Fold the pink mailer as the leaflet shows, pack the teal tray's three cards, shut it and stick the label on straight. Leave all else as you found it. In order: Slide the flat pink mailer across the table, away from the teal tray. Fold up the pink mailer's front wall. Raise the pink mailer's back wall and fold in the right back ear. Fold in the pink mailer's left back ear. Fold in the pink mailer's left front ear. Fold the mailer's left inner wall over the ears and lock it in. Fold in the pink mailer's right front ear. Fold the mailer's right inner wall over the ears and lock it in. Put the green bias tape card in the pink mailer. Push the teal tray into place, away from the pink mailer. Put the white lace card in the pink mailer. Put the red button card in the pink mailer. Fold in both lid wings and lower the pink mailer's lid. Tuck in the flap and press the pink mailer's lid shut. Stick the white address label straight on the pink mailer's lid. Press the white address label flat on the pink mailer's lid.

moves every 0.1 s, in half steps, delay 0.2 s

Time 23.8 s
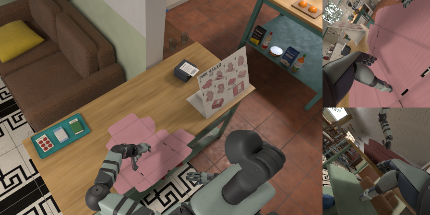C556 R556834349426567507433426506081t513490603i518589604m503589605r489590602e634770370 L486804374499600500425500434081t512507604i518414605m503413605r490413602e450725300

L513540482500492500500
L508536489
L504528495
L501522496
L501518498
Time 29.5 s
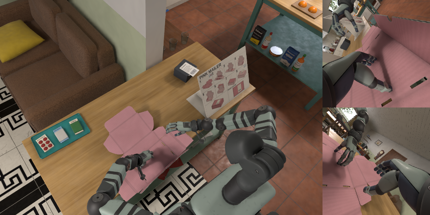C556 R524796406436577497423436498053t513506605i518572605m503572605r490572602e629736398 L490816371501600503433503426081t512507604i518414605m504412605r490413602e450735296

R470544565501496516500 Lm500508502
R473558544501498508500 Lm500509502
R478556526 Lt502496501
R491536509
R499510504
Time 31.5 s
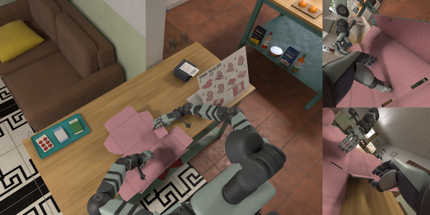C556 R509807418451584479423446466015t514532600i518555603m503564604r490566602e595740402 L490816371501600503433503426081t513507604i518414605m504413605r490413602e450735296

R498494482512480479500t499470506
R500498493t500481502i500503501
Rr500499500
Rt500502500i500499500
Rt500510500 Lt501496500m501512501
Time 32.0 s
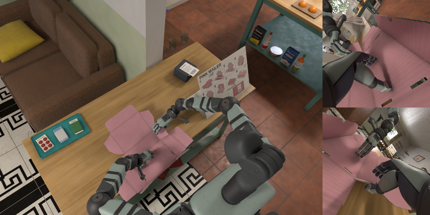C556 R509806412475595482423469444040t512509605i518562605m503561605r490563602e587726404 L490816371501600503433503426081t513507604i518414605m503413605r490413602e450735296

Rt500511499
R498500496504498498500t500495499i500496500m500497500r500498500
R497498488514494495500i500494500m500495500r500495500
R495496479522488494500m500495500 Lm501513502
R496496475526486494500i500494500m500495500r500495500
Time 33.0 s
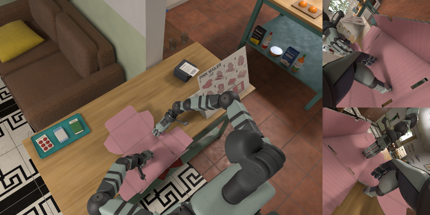C556 R509805407481598502429488430036t512504604i518551606m503553605r490554602e583715404 L490816371501600503433503426080t513507603i518414605m503414605r490413602e450735296

Ri500494500m500495500r500495500
Rm500495500r500495500
Ri500497499m500495499r500495500
Rt501513500i500495498m500498499r500493500
Rt502528497i499488494m500496497r500494500
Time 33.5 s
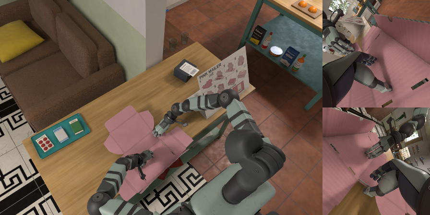C556 R509805406482598507431493428029t512503604i518543606m503546606r490546602e582713404 L491816371501600503433503426080t513507603i518414605m503414605r490413602e450735296

Rt503542489i498481489m501493495
Rt504540484i498482488m501492494
Rt504532485i498485490m500492496
Rt504531484i497480486m500490497r500499500
Ri497479485m500491498
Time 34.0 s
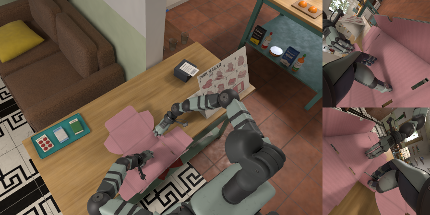C556 R509805406482598507431493428000t513525603i517535602m505537600r490539602e582713404 L491816371501600503433503426080t513507603i518414605m503414605r490413602e450735296

Rt504532484i497478485m500490497
R501500498t504533483
Lm501512502
hold
R500500497t505535481i497481486m501492494 Lt500496500
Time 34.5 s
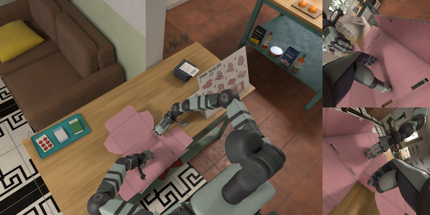C556 R509805406482598507431493428000t513524603i517533602m504534603r490538602e582712404 L490816371501600503433503426080t513507603i518414605m503414605r490413602e450735296

R505498486502502494500
R512496477503504490500
R514500471502508487500e504488501
R514504471499510487500e498490499 Lm500512502
R515510469498510489500e500498500
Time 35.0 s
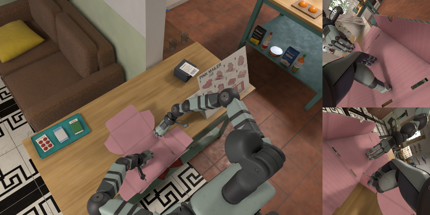C556 R510805404486599508430496429000t513524603i517533602m504534602r490538602e582710404 L490816371501600503433503426080t513506603i518414605m504414605r490413602e450735296

R514514471498512489500e500502500 Lt500497501m499512502
R514518473494512491500e502512501
R512522477492514494500e502514501
R511528478491514496500e502522501 Lm499511502
R510530480490514497500t506534483m501491495
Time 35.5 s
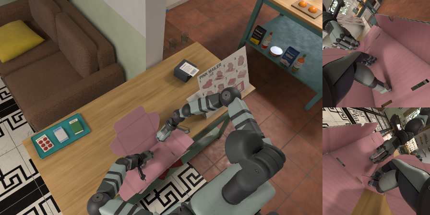C556 R513807397496600509423502436000t512524603i517533602m504534602r490538602e582709404 L491816371501600503433503426080t512506603i518414605m504414605r490413602e450735296

R507530487491510499500
R502528494
Ri497480485m501490493
hold
R499508504 Lt502497500m499510501
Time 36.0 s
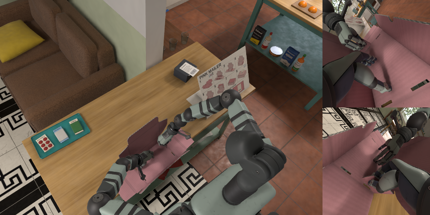C556 R515812393498600503418500443000t512525603i517534602m504534602r490538602e583714404 L491816371501600503433503426080t512506603i518414605m504414606r490413602e450735296

hold
L494520488t502494502i500503500m499514501r500503500
L491492479493494503500
R500506503 L482458467496488502500m499515501
R502504501502500501500 L465452453504482498500t500500501m500507500
L448470435509480494500t499503500m501494499
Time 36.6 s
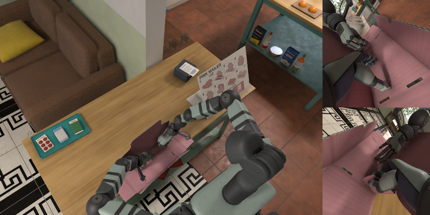C556 R515813393498600503418500443000t513525603i517534602m504534602r490538602e583714404 L489815368500600501435501424069t513502605i518417605m503424606r490416602e450734295

L434490420510478493500t499503499m501490499
L427498420513478492500
L427502420513478492500e503496386
L427502420513476492500m500498500
Rt506533483m501489493 L430502427513476492500
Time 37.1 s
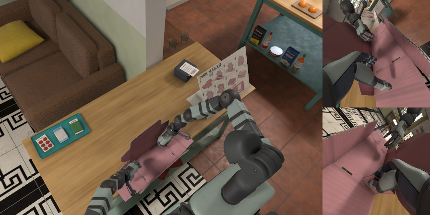C556 R515813393497600504418500443000t512525603i517534602m504534602r490538602e584714405 L474809350505599511451512414073t513504605i518417605m503418605r490416602e444729269

L433502439512474494500
L442504475507466490500
L449504512503458490500
L458506544501452488500
L468506558498450489500
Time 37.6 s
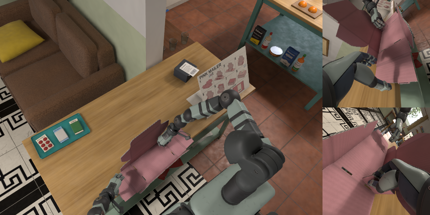C556 R515813393497600504418500443000t513525603i517534602m504534602r490538602e583714404 L456810337509597522477524406074t512504604i518417605m503417605r490416602e447726248

Rm502489491 L501508563498454489500
L534512559499462492500e499538542
L539516538501476496500e502534531
L521518515
L506512502
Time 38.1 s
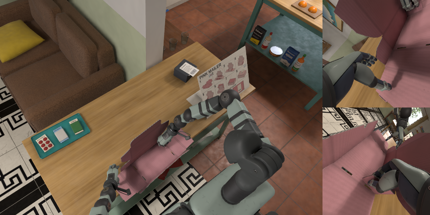C556 R515813393497600504418500443000t513525603i517534602m504533602r490538602e583714404 L455813352509596525517523404074t512504604i518417605m503417605r490416602e446732256

hold
hold
hold
L504506498500520503500
L508506499501540506500t500499501
L511506498501550508500
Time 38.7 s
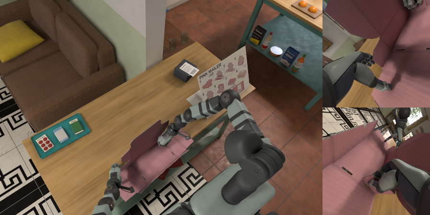C556 R515813393497600504418500443000t513525603i517534602m504534602r490538602e583714404 L456814353509596525520523405075t513505604i518417605m503417605r490416602e446734258

L515506496501552508500
L517506493501552508500t496498500
L519506491504554508500t495498500
L518506488504554508500
L518506488505552506500t494499499
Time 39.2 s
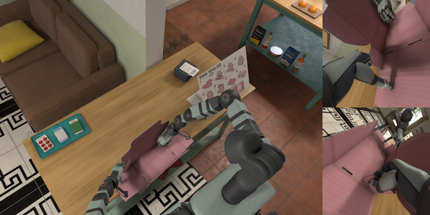C556 R515813393497600504418500443000t513525603i517534602m504534602r490538602e583714404 L459814353512597521479523405075t516505605i517417605m503417605r490416602e445732263

L517506487505552504500t494499499e499502532
Rt506533484i497479485m502488491 L517506487503546502500t493499499
L520500492506526499500i502500501
L524494498508504496500
L526488502509494494500t496499500i502499500
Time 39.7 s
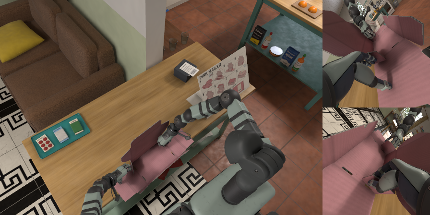C556 R515813393497600504418500443000t513525603i517534602m504534602r490538602e583714404 L463814351515597518440523424073t514503604i517418605m503417605r490416602e444730270

R504504501 L526484502509492494500t501500500
R504510501 L518486503505494496500t503501501
R504518501 L509494501t504501500i500499499
Lt503500500i499498499m500497499
hold
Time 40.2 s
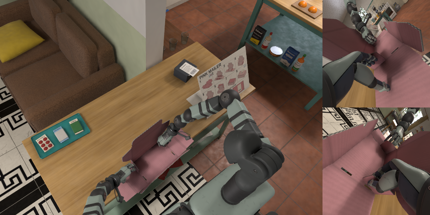C556 R515813393497600504418500443000t513524603i517534602m504533601r490538602e583714404 L468812351518595524442530424073t509504604i519418606m503419606r490416602e445731266

Rt504535481i497482487m501494497 Lm500496499
L503498502
Li499498500m501495500
L512496504500500500500
Rt505534482m501492495 L519494504500498500500m501495499
L518494503i500496499m501494499
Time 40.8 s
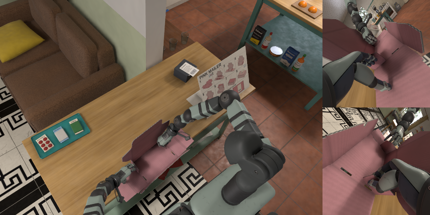C556 R515813393497600504418500443000t513525603i517534602m504533602r490538602e583714404 L469811351518595524443530424073t512504604i518418605m503419605r490416602e445731266

L510494500t500497500i500498499m501499499r500502500
R509518501 L493494485502504501500t500494500i500502499m500503500r500505500
R510520500 L480494463500508500500t500494500i500507500m500505500r500508500
L474490434499514502500t500494500i500505500m500505500r500505500
L479488416498516503500t500494500i500505500m500505500r500505500
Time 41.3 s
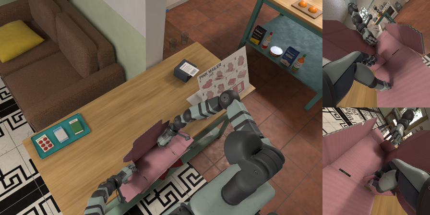C556 R515813393497600504418500443000t513525603i517534602m504533602r490538602e583714404 L470810350518595525443531424069t512502604i517419605m503420605r490418602e445730264

L497492409495514504500t500498500i501500500m501500500r500505500
L517498409495508504500t501487500i500507500m500504500r500504500
L538506417495506504500t500498500i500502500m500501500r500501500
L555514424t500493500i500504500m500503500r500501500
L566520432t500504500i500499500m500501500
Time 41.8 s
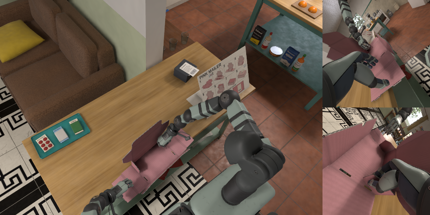C556 R515814393497600504418500443000t513525603i517534602m504533602r490538602e583714404 L467809328518596520434527430055t513493604i518426605m504426605r490427602e446724250

L573522444497502500500
L571514487495502504500t500504500e504512495
L561504532493502507500
L516490566493502507500
L472480586495500506500
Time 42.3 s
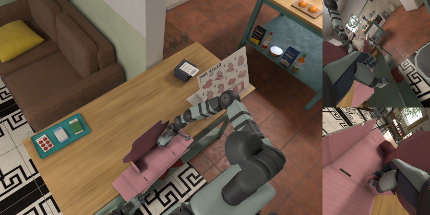C556 R515813393497600504418500443000t513525603i517534602m504533602r490538602e583714404 L483813313517597517432524430052t513492604i518428605m503428605r490428602e449724241

L467478600495500506500
L491480607491500509500
L520490596490504510500r499499500
L538500577490508510500m500499500
L545508550493508507500
